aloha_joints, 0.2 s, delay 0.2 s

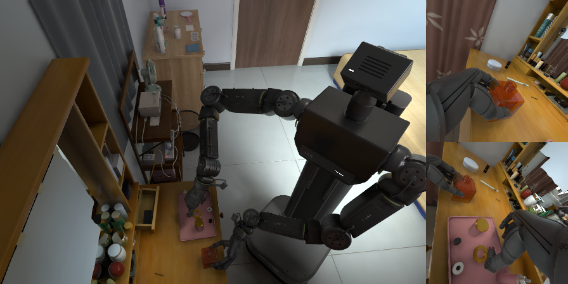R joints 45 72 -72 116 35 -48 56, 473 -294 837, 0 0 -100, 99 10 0, 32, tips 13 9 91, 13 70 92, 5 37 62, -8 34 55, -18 33 50. L joints 29 -7 -70 64 -49 -64 166, 548 -131 796, 72 -57 -41, -62 -78 0, 52, tips 13 -9 105, 17 -74 107, 4 -74 105, -10 -74 102, -23 -72 92. Torso joints 728. Base. Camera 771 92 1805, -47 -46 -75, -70 72 0
[0.498, -0.116, -1.229, 1.117, -0.847, -1.122, 2.893, 0.64, 0.013, -0.009, 0.105, 0.017, -0.074, 0.107, 0.004, -0.074, 0.105, -0.010, -0.074, 0.102, -0.023, -0.072, 0.092, 0.789, 1.253, -1.261, 2.025, 0.615, -0.835, 0.969, 0.40, 0.013, 0.009, 0.091, 0.013, 0.070, 0.092, 0.005, 0.037, 0.062, -0.008, 0.034, 0.055, -0.018, 0.033, 0.050, 0.728, 0.000, 0.000, 0.000]

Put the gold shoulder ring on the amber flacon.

[0.498, -0.116, -1.231, 1.116, -0.850, -1.122, 2.895, 0.46, 0.011, -0.051, 0.090, 0.017, -0.061, 0.107, 0.004, -0.054, 0.101, -0.010, -0.068, 0.102, -0.024, -0.073, 0.092, 0.721, 1.251, -1.297, 1.923, 0.578, -0.665, 0.893, 0.39, 0.013, 0.009, 0.091, 0.012, 0.070, 0.092, 0.005, 0.037, 0.063, -0.008, 0.034, 0.055, -0.017, 0.033, 0.050, 0.728, 0.000, 0.000, 0.000]
